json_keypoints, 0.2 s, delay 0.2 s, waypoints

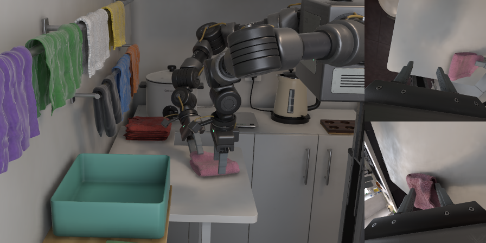R 470 -23 41, -24 62 -74, 27 -69 -67, 50. L 411 225 112, 2 -21 -98, 14 -97 21, 60. Base. Camera 497 1540 645, 2 -95 -30, -100 -2 1
{"right": {"points": [498.6, -97.7, 130.7, 460.8, 1.4, 64.7, 479.4, -47.1, 18.1]}, "left": {"points": [407.7, 250.3, 229.7, 416.3, 186.9, 120.6, 405.1, 264.0, 104.0]}, "base": [0.0, 0.0, 0.000]}

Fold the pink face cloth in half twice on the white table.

{"right": {"points": [498.3, -90.5, 135.0, 463.6, -0.5, 57.5, 480.5, -45.0, 21.3]}, "left": {"points": [407.3, 249.4, 229.7, 416.3, 186.3, 120.5, 404.5, 263.4, 104.1]}, "base": [-0.1, 0.0, 0.000]}
